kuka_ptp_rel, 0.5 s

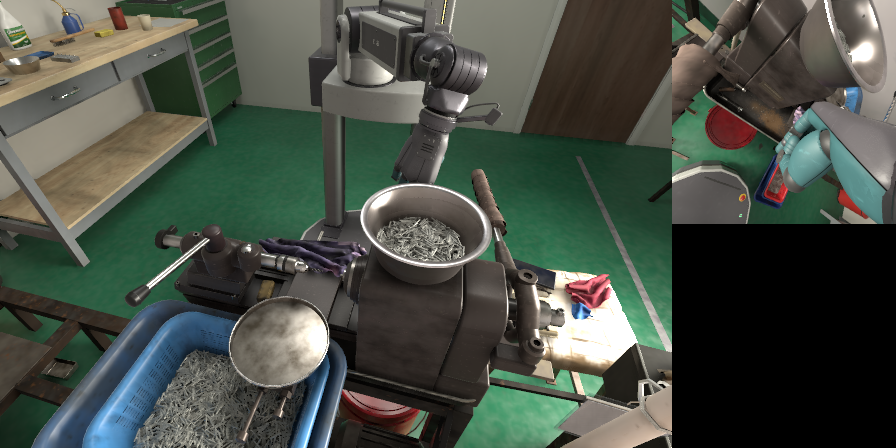R joints -27 95 17 -17 -89 31, 512 195 227, -40 -14 -90, 91 -16 -38, 0, tips 21 45 80, 18 50 119, 6 37 87, -9 31 78, -20 32 71. Torso joints 662. Camera 1112 196 641, -73 -21 -66, -26 96 -1

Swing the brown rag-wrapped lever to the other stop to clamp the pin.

PTP_REL {A1 -10.96, A2 -4.80, A3 1.0, A4 -5.71, A5 9.35, A6 16.95}
